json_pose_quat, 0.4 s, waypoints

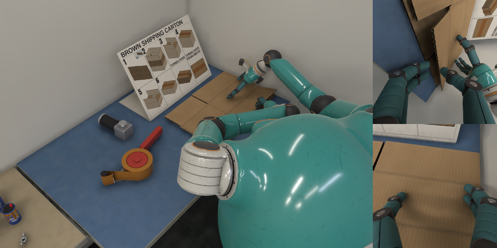R 679 -146 849, 41 40 -82, 70 -71 1, 116, tips 0 -67 146, 12 65 147, -12 66 146. L 497 -172 860, 80 1 -59, 59 15 80, 20, tips 0 19 146, 12 -17 147, -12 -18 147. Base. Camera -433 412 1786, 70 -20 -69, -28 -96 0
{"right": {"position": [0.679, -0.146, 0.849], "rotation": [0.111, -0.881, -0.364, -0.280], "gripper": 0.116, "thumb": [0.000, -0.067, 0.146], "index": [0.012, 0.065, 0.147], "middle": [-0.012, 0.066, 0.146]}, "left": {"position": [0.497, -0.172, 0.860], "rotation": [0.340, 0.581, 0.678, 0.296], "gripper": 0.020, "thumb": [0.000, 0.019, 0.146], "index": [0.012, -0.017, 0.147], "middle": [-0.012, -0.018, 0.147]}, "base": [0.000, 0.000, 0.000]}

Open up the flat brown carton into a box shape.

{"right": {"position": [0.678, -0.147, 0.837], "rotation": [0.101, -0.885, -0.360, -0.278], "gripper": 0.101, "thumb": [0.000, -0.063, 0.146], "index": [0.012, 0.066, 0.147], "middle": [-0.012, 0.062, 0.147]}, "left": {"position": [0.500, -0.173, 0.860], "rotation": [0.343, 0.579, 0.679, 0.294], "thumb": [0.000, 0.020, 0.146], "index": [0.012, -0.017, 0.146], "middle": [-0.012, -0.019, 0.147]}, "base": [0.000, -0.001, 0.000]}
